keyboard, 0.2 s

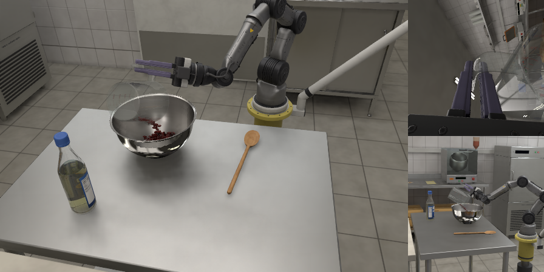R -187 416 881, -94 -28 -19, -18 89 -42, 10. Camera 704, -2 60 80, 100 3 0

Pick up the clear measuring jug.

> d2 f3 w6 k2 j1 x10
